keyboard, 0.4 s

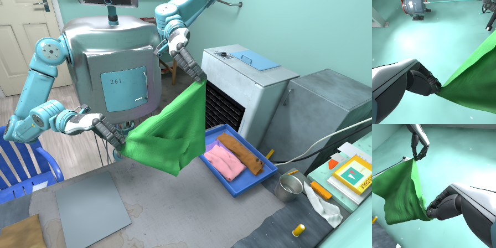R -140 414 401, 79 56 -25, 47 -81 -34, 0, tips 15 39 125, 21 48 125, 2 47 126. L 56 241 480, 68 57 -47, 25 43 87, 0, tips 12 -41 125, 21 -46 124, 6 -50 126. Base. Camera 814, 6 64 77, 100 -9 0

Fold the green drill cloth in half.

R> d2 f11 w1 i1 e4 l1 L> a17 r19 s20 i1 q6 l13
